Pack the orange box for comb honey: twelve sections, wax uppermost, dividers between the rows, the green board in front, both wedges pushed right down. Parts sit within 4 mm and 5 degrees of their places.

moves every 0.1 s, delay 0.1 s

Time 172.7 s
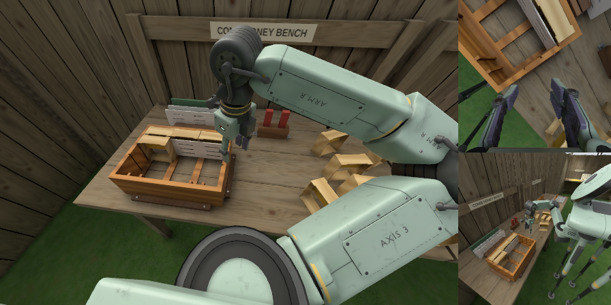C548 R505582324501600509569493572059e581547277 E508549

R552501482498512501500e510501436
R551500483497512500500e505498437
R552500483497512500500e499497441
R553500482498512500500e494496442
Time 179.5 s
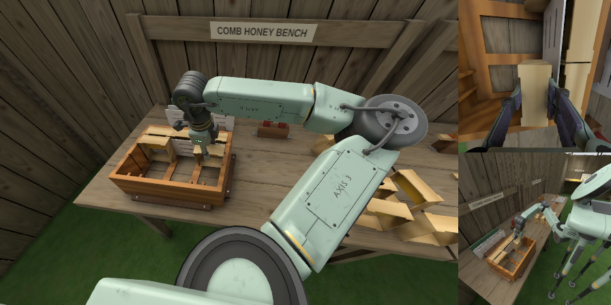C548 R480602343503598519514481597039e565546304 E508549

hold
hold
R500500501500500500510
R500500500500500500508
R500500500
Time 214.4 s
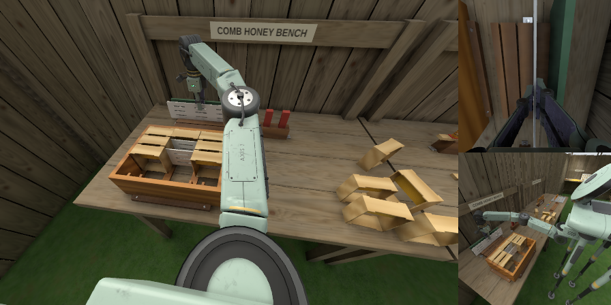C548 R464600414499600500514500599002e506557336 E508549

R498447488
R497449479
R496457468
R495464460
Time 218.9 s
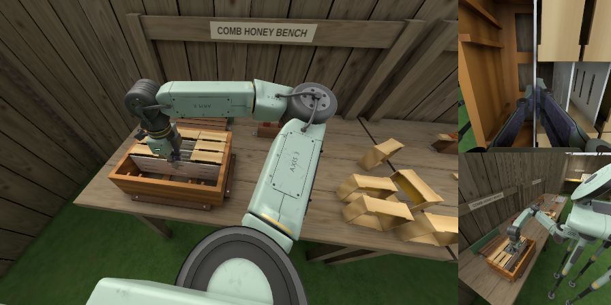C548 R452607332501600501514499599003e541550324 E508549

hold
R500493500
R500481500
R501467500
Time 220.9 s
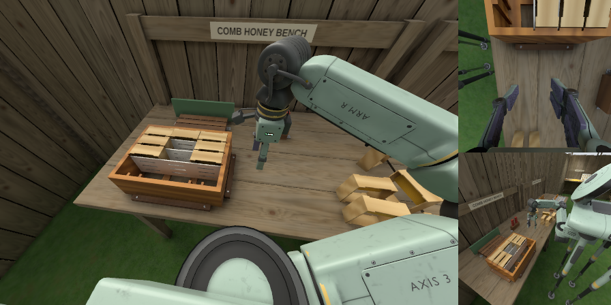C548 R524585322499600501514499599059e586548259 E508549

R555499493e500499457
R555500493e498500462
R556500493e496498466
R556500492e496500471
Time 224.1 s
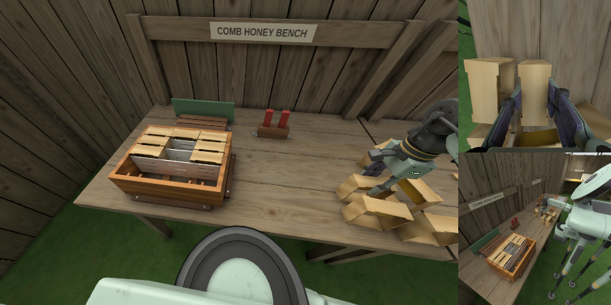C548 R609605310500600500514500599039e586557224 E508549

R497461501
R495453501
R489448502500500500500
R482450503
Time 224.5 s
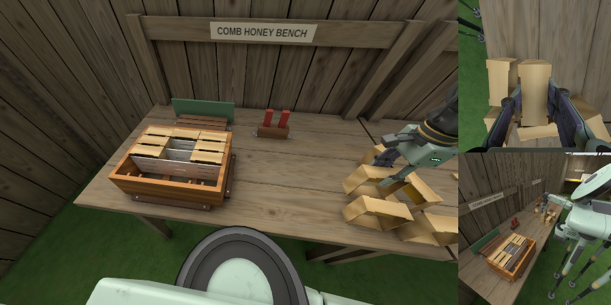C548 R608590311500600500514500599039e584550226 E508549

R473455505
R466462507e496486509
R458470508e500495511
R453479508e502499511
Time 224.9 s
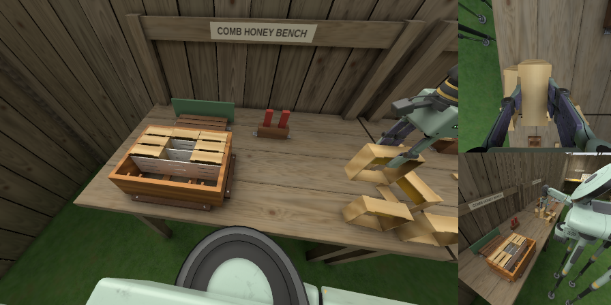C548 R597570313500600500514500599039e582541229 E508549

R450487508e503501512
R448493509e502499513
R448498510e502499515
R448500510e502499518
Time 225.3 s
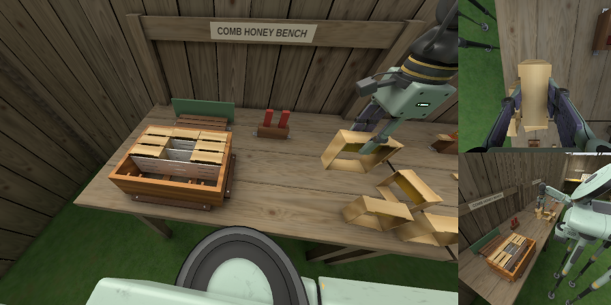C548 R576563316501600500514500599039e582540234 E508549

R447501510e503502522
R447501510e502500526
R448501510e501499529
R447501509e499496531
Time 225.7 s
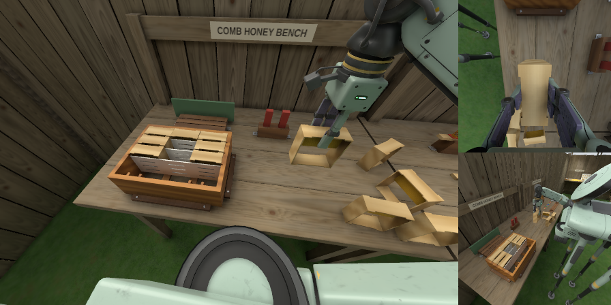C548 R553563320501600500514500599039e583539244 E508549

R447501509501500501500e496495533
R447500510e492490533
R447500510e489489536
R448500510
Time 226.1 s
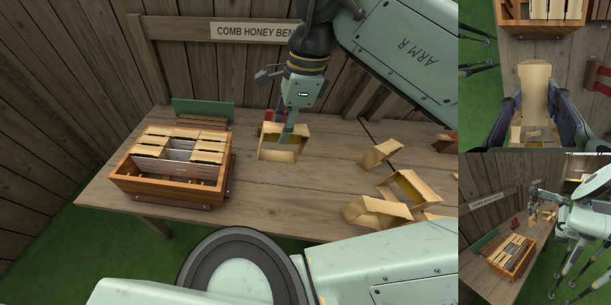C548 R530563324501600501514499599039e581536258 E508549

R446501510
R448500510e482491541
R447500510e481501551
R448501510e477501550
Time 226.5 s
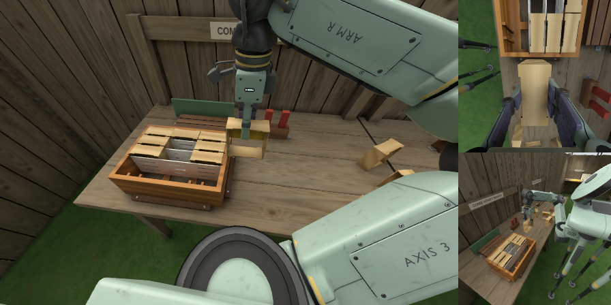C548 R507563329501600500514499599039e574530275 E508549

R448500509e472500548
R447499509e468501548
R446500510e464506549
R446501510e461501541
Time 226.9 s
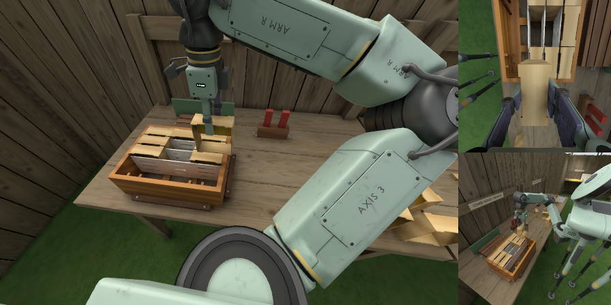C548 R484563333501600500514500599039e562530296 E508549

R449502509e460501536
R452502509e461504533
R457504508e465503526
R466506507
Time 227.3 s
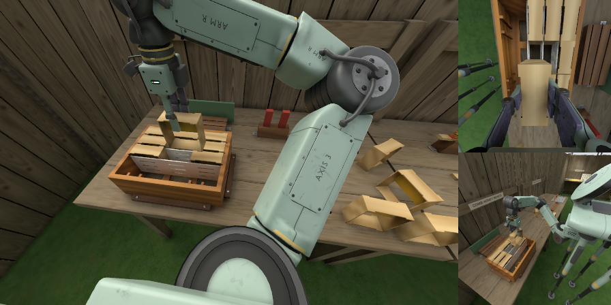C548 R462564337500600500514500599039e544531313 E508549

R480508504
R491511502
R498510501
R500507500
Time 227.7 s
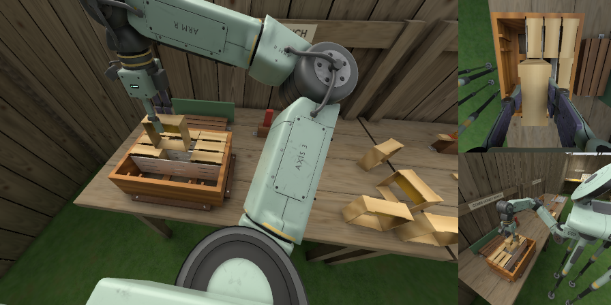C548 R452567338500600501514499599039e536531318 E508549

R500504500
hold
hold
hold
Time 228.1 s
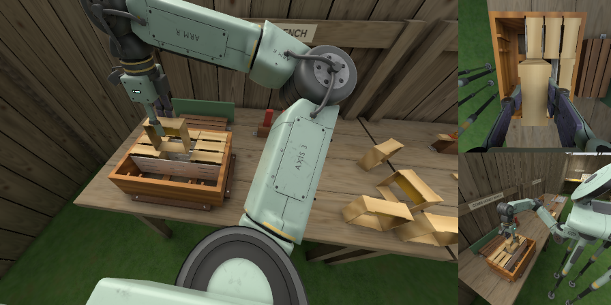C548 R451569338500600501514499599039e536532318 E508549

R501509500
R501518500
R500519500
R499516499
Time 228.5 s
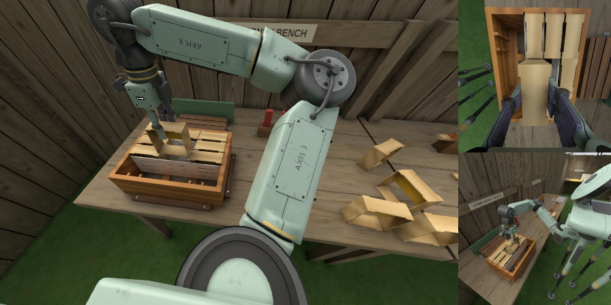C548 R452574338500600501514499599039e537534319 E508549

R500517500
R500521500
R500529500
R500535500
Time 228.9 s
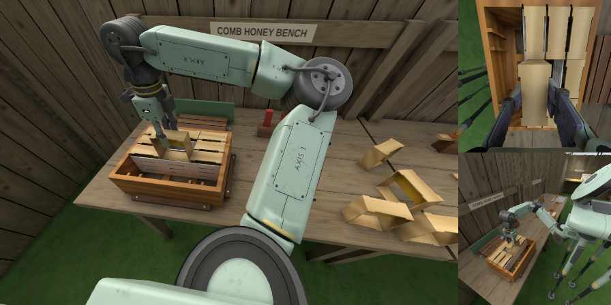C548 R451583338500600501514499599039e539537320 E508549

R500534500
R500530500
R500522500
R500515500
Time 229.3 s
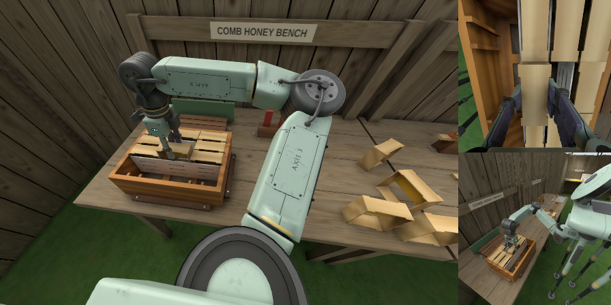C548 R452597338500600501514499599039e540543322 E508549

R500507500
hold
hold
R500500501500500500510
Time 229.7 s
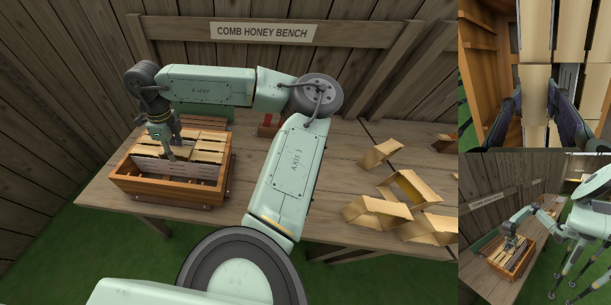C548 R451600338500600501514500599039e541544323 E508549

R500500500500500500508
R500500500
hold
hold
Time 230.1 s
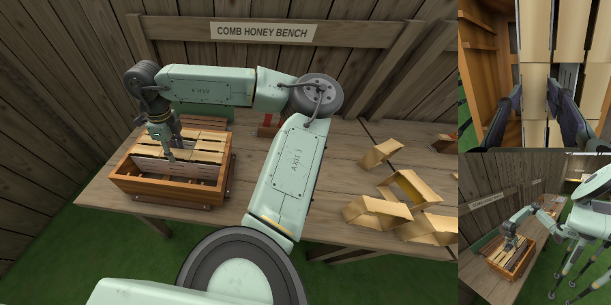C548 R451600338500600501514499599047e541544323 E508549

R500493500
R500481500
R507469498
R517461495
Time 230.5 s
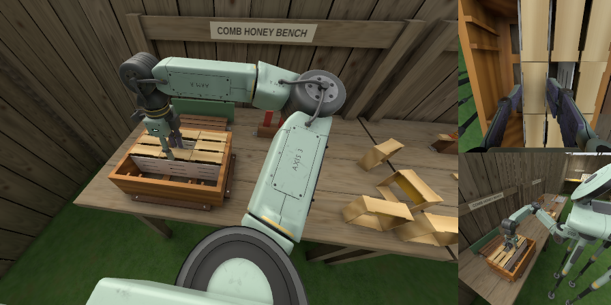C548 R452594338500600501514499599047e540543322 E508549

R531466491500501500500
R543479487499501500512
R550492485499501499500
R553497484
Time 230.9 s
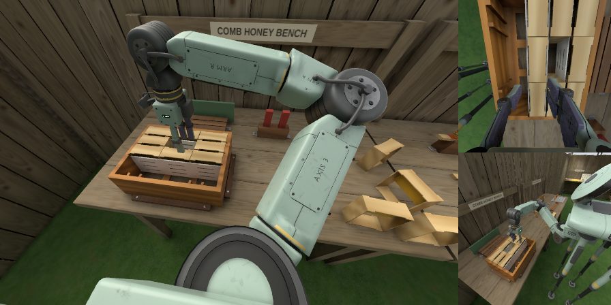C548 R467582334499600501515500599051e551539314 E508549

R554500483500501499500
R554501483499501500500
R554501484499501500500e538511454
R553501484499501499500e534506448
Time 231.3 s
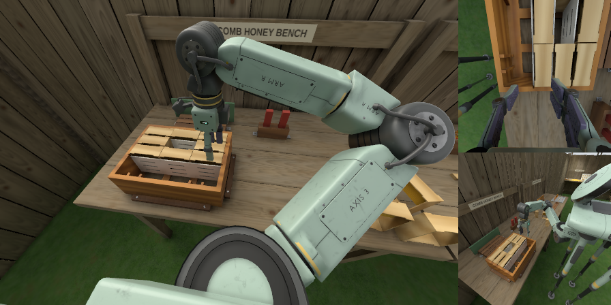C548 R490581327499600501516500599059e569545298 E508549

R553501483499501499500e530501441
R553501483499501499500e525500437
R554500484e520499434
R552500484500501500500e512498434
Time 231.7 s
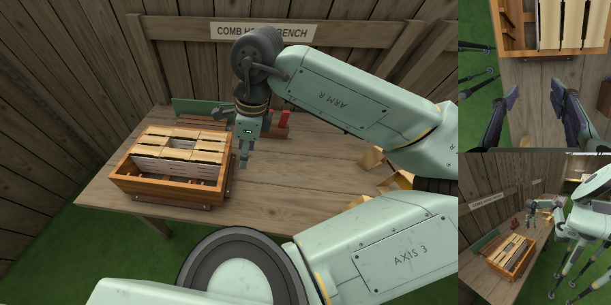C548 R513582320500600500518500598059e583547273 E508549

R552500484e507498435
R553500484499501499500e502498439
R553500484499502499500e496496442
R552500484e494500449
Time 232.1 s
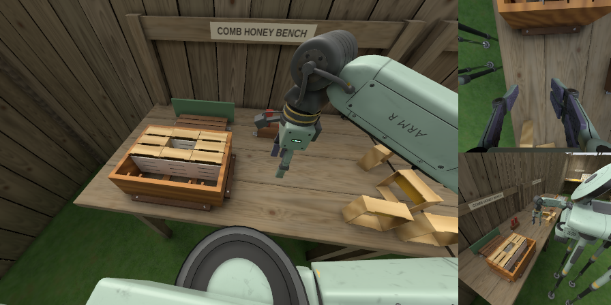C548 R536582313499600500520500598059e586547245 E508549

R552500484500501499500e491499454
R553501484500501499500e490500459
R552500484e488496464
R553500484500501499500e488497470
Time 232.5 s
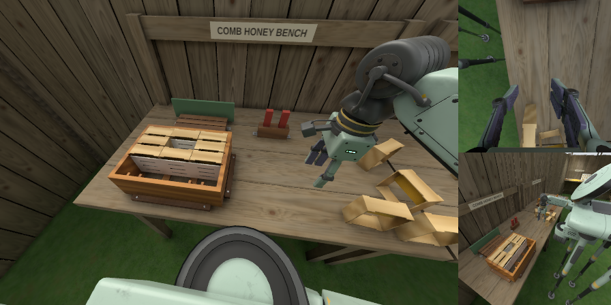C548 R558582305499600500521500598059e583547224 E508549

R554500484e492503477
R553500485500501499500e491499481
R552501485499502499500e491494485
R554501484e495499489
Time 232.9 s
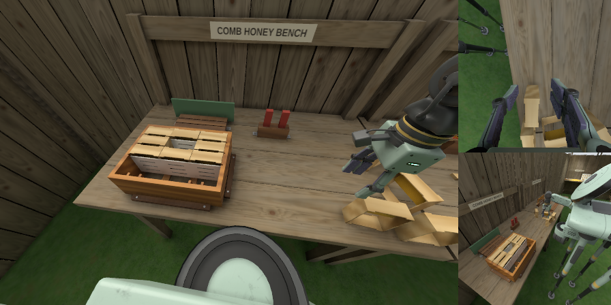C548 R581582298499600500523500597059e578547212 E508549

R551505485500501499500e500508493
R544512487e500507495
R533519491e497499495
R520523495500501499500e497499495
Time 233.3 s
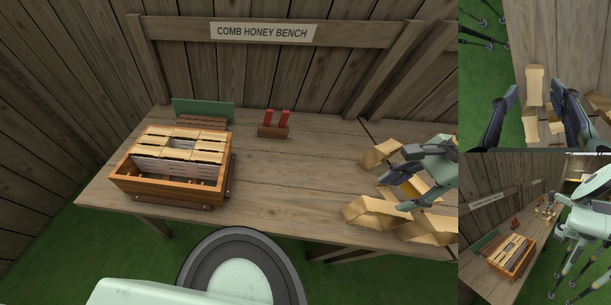C548 R602585292499600500524500597059e577548209 E508549

R509521499e499503496
R502515501
R500508501
hold
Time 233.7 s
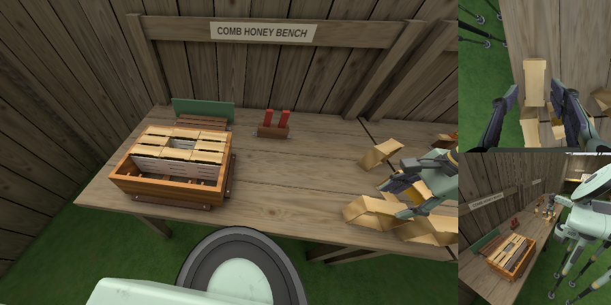C548 R606593291500600500525500597059e577549207 E508549

R500500500
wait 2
R499505500
R498513500500499500500
R499518500
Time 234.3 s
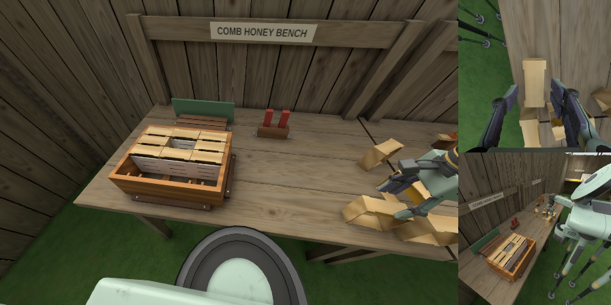C548 R605594291500600500525500597059e577550207 E508549

R500519500500500500477
R500516500
R500509500
R500503500
